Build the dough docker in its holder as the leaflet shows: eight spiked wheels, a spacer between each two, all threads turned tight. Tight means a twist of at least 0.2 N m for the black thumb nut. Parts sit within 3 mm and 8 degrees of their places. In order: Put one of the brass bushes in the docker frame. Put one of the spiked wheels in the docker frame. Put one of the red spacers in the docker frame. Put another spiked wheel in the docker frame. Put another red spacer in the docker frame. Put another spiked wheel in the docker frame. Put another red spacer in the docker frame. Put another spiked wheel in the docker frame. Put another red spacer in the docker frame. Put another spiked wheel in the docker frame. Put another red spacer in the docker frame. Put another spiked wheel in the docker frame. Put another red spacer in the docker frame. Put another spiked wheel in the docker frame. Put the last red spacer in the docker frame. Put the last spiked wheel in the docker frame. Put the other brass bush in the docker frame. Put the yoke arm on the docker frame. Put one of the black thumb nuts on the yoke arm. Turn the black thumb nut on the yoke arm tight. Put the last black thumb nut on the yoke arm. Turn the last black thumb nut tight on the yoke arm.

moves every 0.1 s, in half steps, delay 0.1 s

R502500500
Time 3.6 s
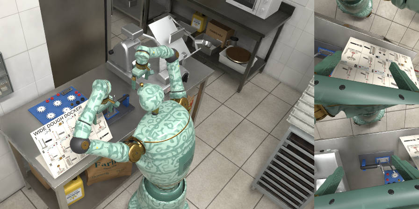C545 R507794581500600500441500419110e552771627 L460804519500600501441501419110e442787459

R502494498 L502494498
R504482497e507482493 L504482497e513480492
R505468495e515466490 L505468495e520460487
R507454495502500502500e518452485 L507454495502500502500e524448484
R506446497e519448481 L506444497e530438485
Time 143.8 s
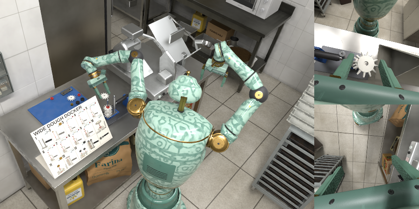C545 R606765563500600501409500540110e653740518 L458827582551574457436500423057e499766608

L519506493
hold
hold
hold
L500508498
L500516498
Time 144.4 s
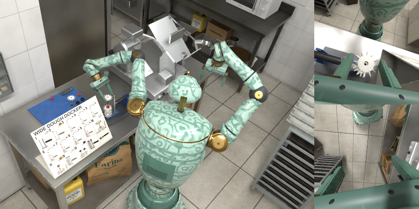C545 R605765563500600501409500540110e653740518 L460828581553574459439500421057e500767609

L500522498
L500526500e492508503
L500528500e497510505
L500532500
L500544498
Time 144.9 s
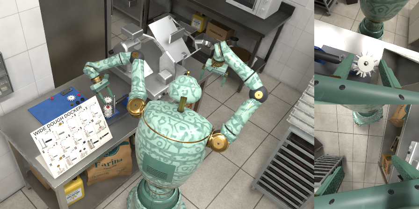C545 R605765563500600501409499540110e653740518 L461835581553574459439500421057e499770610

L500556498
L500550498
L500534500
L500518500
L500508498500500500510
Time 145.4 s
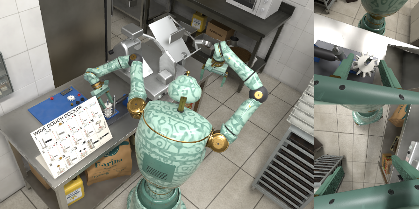C545 R605765563500600501409499540110e653740518 L461846581553574459439500421057e497777613

L500502498500500500506
hold
L500498500
hold
hold
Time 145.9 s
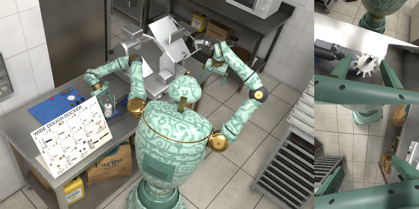C545 R605765563500600501409500540110e653740518 L461847581553574459439500421063e497777613

hold
L491492507
L480484515
L460474528
L445468536500502500468
L442476535500508500500
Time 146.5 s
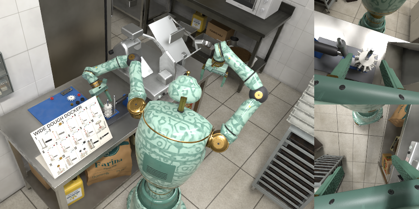C545 R606765563500600501409499540110e653740518 L453842586553574459439500421045e491774611

L449492526500518500500
L456502517502528500500
L459506512502536500500
L457510512500540500500
L453514513500540500500
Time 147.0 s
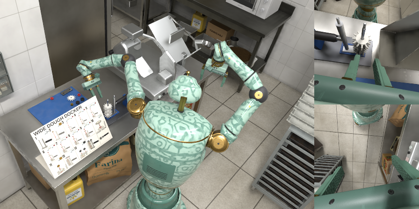C545 R605765563500600501409499540110e653740518 L442841591543574449423501436031e487779612

L449514514500540500500e493528507
L449514514500540500500
L450514516500540502500
L450514516500538502500
L450514516500538502500
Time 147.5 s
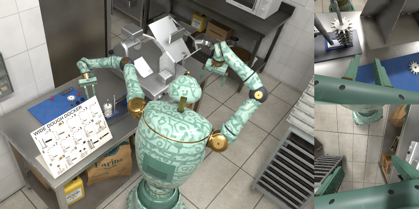C545 R605765563500600501409499540110e653740518 L429845595522574437406500467031e485787613

L447514514500540500500
L448514516500540500500
L450514516500540502500
L450514516502540502500e503522504
L448512516502540502500e500518502
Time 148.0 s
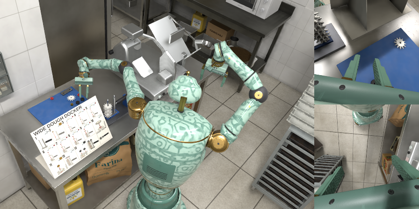C545 R605765563500600501409499540110e653740518 L414850599497574433400500505031e484795614

L448512516500540500500e500520500
L448512516500540500500e500520500
L450514516500540502500
L450514517500540502500
L448514518500540502500
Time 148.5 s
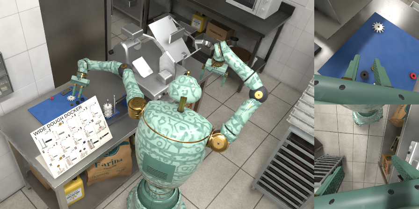C545 R605765563500600501409500540110e653740518 L401853603474574438408501540031e483800614

L448514518502540500500
L448514516502540500500
L450512517500540502500
L450512517500540502500
L450514517502540500500e492502497
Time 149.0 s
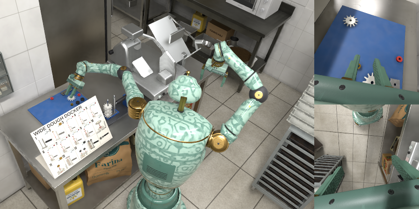C545 R605765563500600501409499540110e653740518 L389857607456574450426501567031e481805614

L448514516502540500500e487500496
L448514518502540502500e485500494
L450514517500540502500e483498492
L450514517500540500500e476498491
L450514517502540500500e472494490
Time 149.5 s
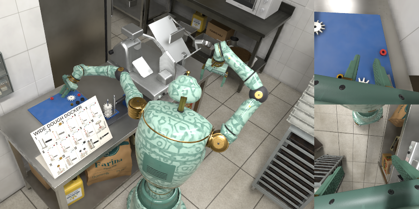C545 R605765563500600501409500540110e653740518 L375861611441574469454501589031e476805612

L452514517502540500500e466486487
L454512517502538502500
L458510514502534502500
L466510513502528500500
L473508510500522500500
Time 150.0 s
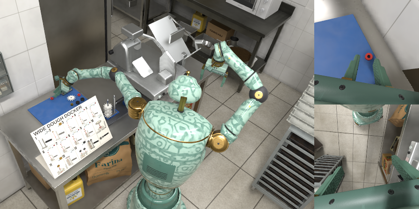C545 R605765563500600501409499540110e654740518 L363864616434574490485500599031e467802608

L484504504500514500500
hold
hold
hold
hold
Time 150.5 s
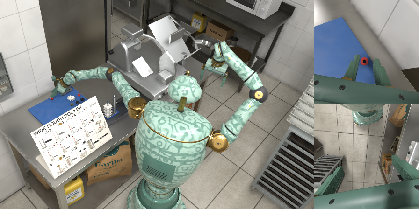C545 R605765563500600501409500540110e653740518 L361865617434575495493500600031e465801606

hold
L496506499
L492514499
L488526498
L485534496
L487530496
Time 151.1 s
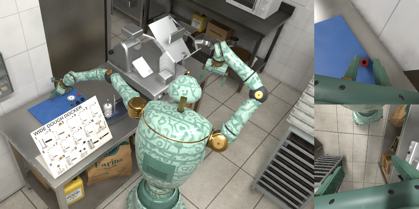C545 R605765563500600501409499540110e653740518 L358871616434575495493500600031e462806604

L494522499
L500512498
L500506500
hold
hold
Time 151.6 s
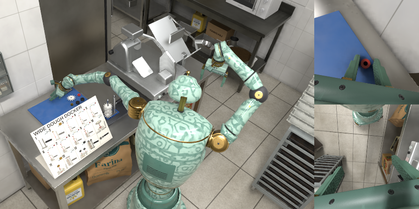C545 R605765563500600501409500540110e653740518 L358874616434575495493500600031e461809603

hold
L502498498502500500486
hold
hold
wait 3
L500486500
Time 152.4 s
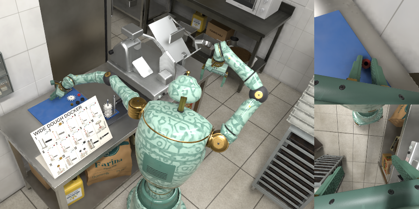C545 R605765563500600501409500540110e653740518 L358873616434575496493499600020e461808604

L502470498
L515454494
L525446490500498500500
L527456490500486500500
L525472488498472500500
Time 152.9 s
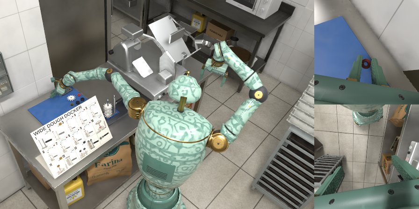C545 R605765563500600501409500540110e653740518 L361864615434575496492499600020e466800607

L530480485498464500500
L542478482500462500500
L551472478500460502500
L555470476498460500500
L555472476498460500500e534492513
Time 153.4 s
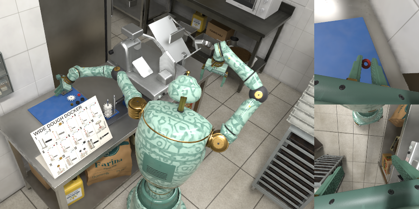C545 R606765563500600501409500540110e653740518 L373857611439574472458499591020e476803612

L555474476500460500500
L557472477500458500500
L559470475500458498500
L557470475500460498500
L557472477500460498500
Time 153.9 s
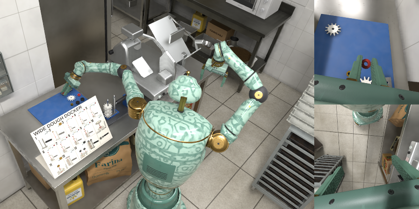C545 R605765563500600501409500540110e653740518 L386850606451575455431499573020e484800615

L557474475500458500500
L557474477500458500500
L557472477500458498500
L559472477498460498500
L559472475498460498500
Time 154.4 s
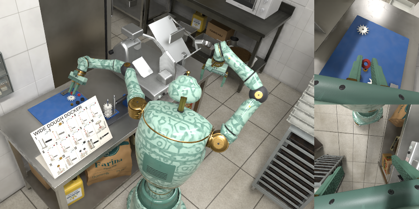C545 R605765563500600501409500540110e653740518 L401843600470575440410499544020e488795615

L557472477500458498500e505464495
L557472477500458500500
L557472477500460500500
L559472477500460498500
L560472479500458498500
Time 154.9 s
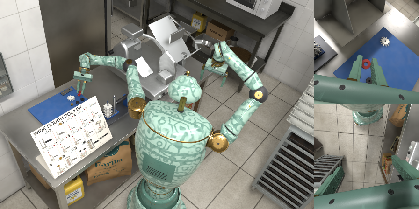C545 R605765563500600501409500540110e653740518 L418835594495575434400499506020e491787615

L558472479500458498500
L556472480500460498500
L554474480500460498500
L550478481500460498500
L542484486500460498500e490466487
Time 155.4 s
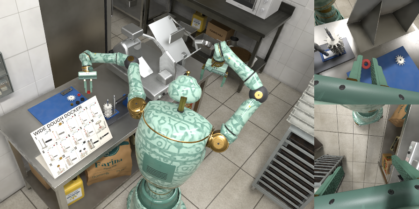C545 R606765563500600501409500540110e653740518 L432828590519575436404500470020e492779613

L537488489500460500500e490464485
L536490487500464500500
L542490486500468498500
L558492479500468498500
L573496475500466500500
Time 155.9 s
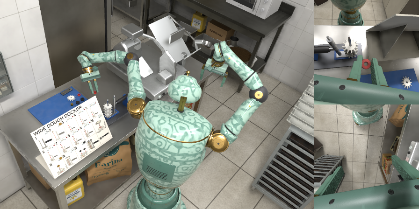C545 R605765563500600501409500540110e654740518 L444826587539574445418500442020e493772610

L577502472500464500500
L571508475502464500500
L554510480502468498500
L536508487500476498500
L519504493
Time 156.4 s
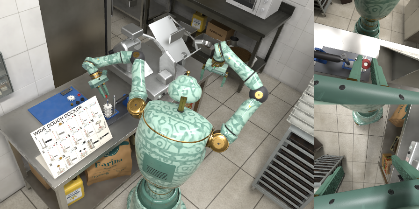C545 R606765563500600501409500540110e653740518 L459827582552575458437500422020e501768609

L506502497500496500500
L500500500
hold
L500500498
L499508496
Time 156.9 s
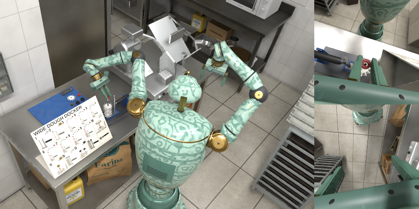C545 R605765563500600501409500540110e654740518 L460828581553574460440500420020e501768609

L499514496
L500520498
L500524498
L500526498
L500528498e495512505
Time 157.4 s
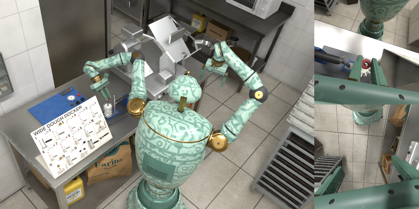C545 R605765563500600501409500540110e654740518 L461833581553574460440500420020e500772611

L500538500
L500548498
L500542498
L500530498
L500516500
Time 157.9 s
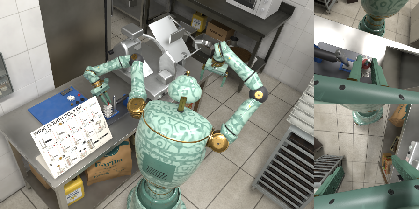C545 R605765563500600501409500540110e653740518 L461843581554574459440500420020e498777613

L500508500500500500508
hold
hold
hold
hold
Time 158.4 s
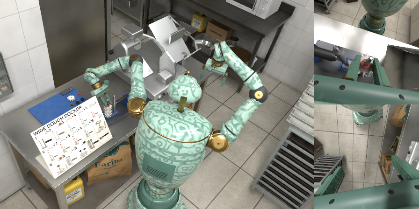C545 R605765563500600501409500540110e653740518 L461845581554574459440500420028e498778613

hold
L491492505
L480484513
L464476519
L452474519500502500539
L443488508500510500500
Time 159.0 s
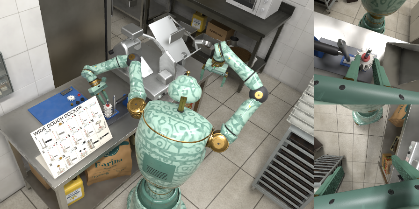C545 R606765563500600501409499540110e653740518 L454840584553574459439500421045e493775611

L436508493500518500500
L422524481500526500500
L409532473500530502500
L403536470500532502500
L400536468500532500500
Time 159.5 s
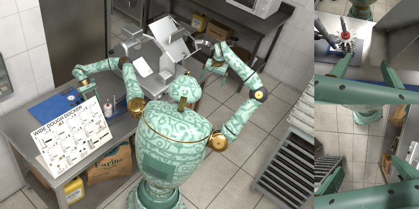C545 R605765563500600501409499540110e654740518 L433846580543574449423500436067e479786611

L398538468500532500500e435546483
L398538468500532502500
L398538468500534502500
L398536468500534502500
L398538468500534502500
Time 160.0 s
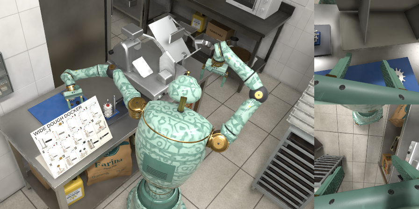C545 R605765563500600501409499540110e654740518 L407856571527574438409500460067e463798605

L399538470500532502500
L405536472502530500500
L413530474502528500500
L437524481500522502500
L458516488500516502500
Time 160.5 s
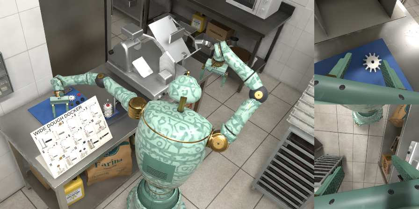C545 R605765563500600501409499540110e653740518 L384864564511574434401501484067e449807593

L479508495
hold
hold
hold
L501506494
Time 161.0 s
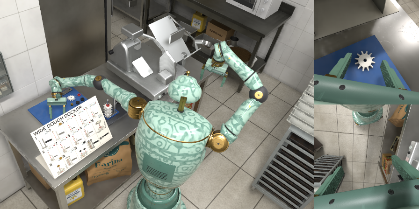C545 R605765563500600501409500540110e653740518 L383865563510574434401500486067e447808592

L500514488
L502526484
L501534482500502500500
L502532486
L501524494
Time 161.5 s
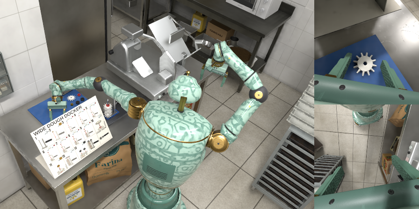C545 R605765563500600501409500540110e653740518 L383872560509574434401500487067e447811591

L500514498
hold
L500502500
L500500500
L500500500500500502487
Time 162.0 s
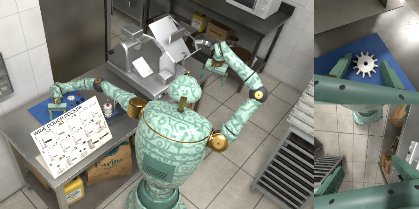C545 R605765563500600501409499540110e653740518 L383874560509574434401500487067e447812591

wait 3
L500500500500500500496
hold
hold
L500486500
L502472500e503478508
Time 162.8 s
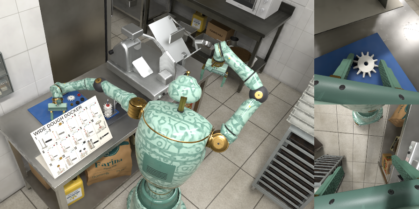C545 R605765563500600501409500540110e653740518 L383874560508574434401500487057e448811592

L514452502e515470522
L527440504500498500500
L542440510500488500500
L554446512500476498500
L571446514500472498500
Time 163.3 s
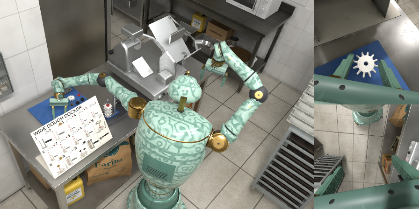C545 R606765563500600501409500540110e653740518 L391859562513575435402499479057e454803599

L584442518500470498500
L592438521500470500500
L594438522498470498500
L592438521498470498500
L590438521500470498500
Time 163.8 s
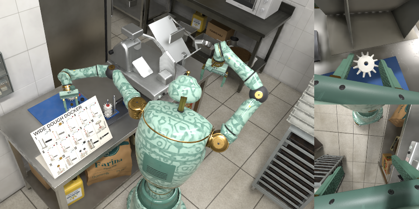C545 R606765563500600501409500540110e653740518 L411845568527575440409499458057e469792608

L592436521500470498500e552438512
L592438521500468498500
L590442521499466496500
L586452522499466496500
L586464522500472498500
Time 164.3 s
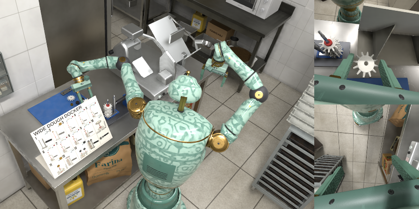C545 R605765563500600501409500540110e654740518 L436829574545575451426500433057e483777610

L590478523500478498500
L594492522500482498500
L588504521500484498500
L567510516498486498500
L542510510498490498500
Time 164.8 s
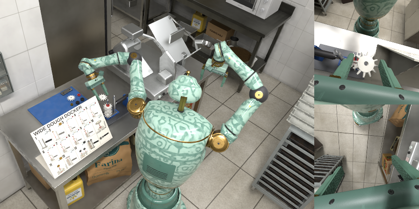C545 R606765563500600501409500540110e654740518 L458827580552575459438500422057e500771611

L519506505
L506502501
hold
hold
L502506498
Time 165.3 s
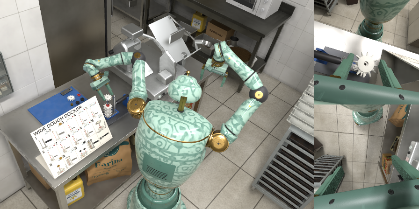C545 R605765563500600501409500540110e654740518 L460828581553574459439500420057e501771611

L502514498
L502520498
L500522500
L500524500
L500526500
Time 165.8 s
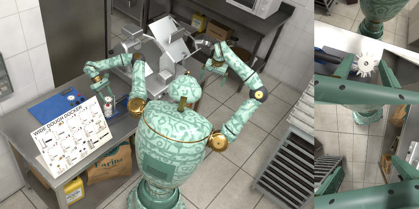C545 R605765563500600501409500540110e654740518 L461833581553574459439500420057e501774612

L500534498
L500540498
L500536500
L500526500
L500514500
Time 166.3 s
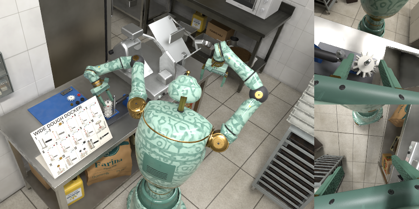C545 R605765563500600501409500540110e654740518 L461842581553574459439500420057e500780614

L500506498502500500510
L500502498502500500506
L500500500500500500500
hold
hold
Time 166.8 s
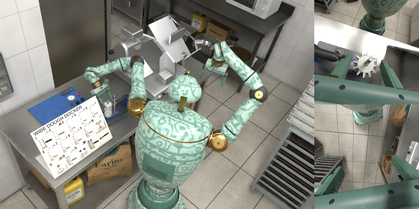C545 R605765563500600501409500540110e654740518 L461843581553574460439500420063e500781614

hold
L491494505
L480486515
L462476528
L447470540
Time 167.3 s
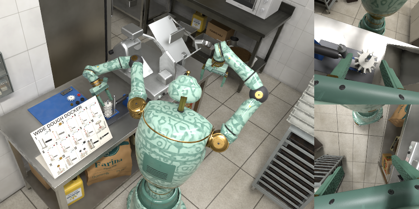C545 R606765563500600501409499540110e654740518 L457840584553574459439500421063e496778613

L438476546
L440486545500498500468
L455498537500486500500
L470504527500474500500
L475510522502466500500
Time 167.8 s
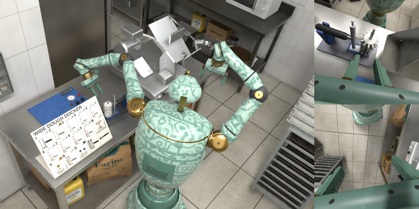C545 R605765563500600501409499540110e654740518 L443837595558574466449500414031e481774608

L473514524502464500500
L470520529500462500500
L466524531500462500500
L464526532502460502500
L464526532502460502500
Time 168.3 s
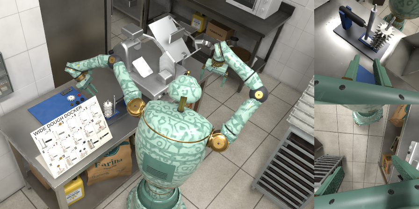C545 R605765563500600501409499540110e654740518 L435842602566574485478500403031e465774600

L464526532500460502500
L464526532500462500500
L465526534502462500500
L463526534502460502500
L462526532500460502500
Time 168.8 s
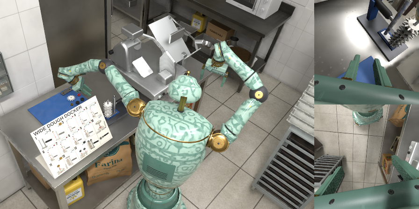C545 R605765563500600501409499540110e654740518 L426849610567574508512500401031e454779593

L462526532500460502500
L462526532502460502500
L463526534502460502500
L462526532500462502500
L462526532500462502500
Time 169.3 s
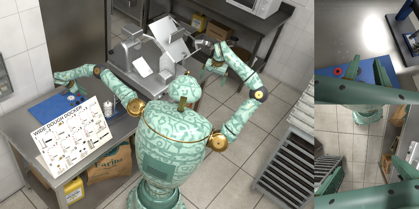C545 R605765563500600501409499540110e654740518 L416856618560574530546500411031e447785589

L460526532500460502500
L460526532500460502500
L460526532502460502500
L462524532502462502500
L467522525500468502500
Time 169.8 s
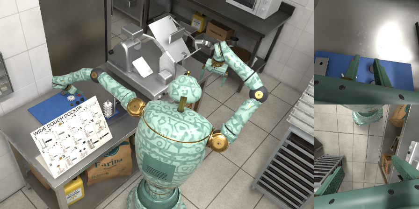C545 R605765563500600501409499540110e654740518 L405863627545574551575500434031e444790587

L475516520500474502500
L485508510
L494502503
L500500500500498500500
hold
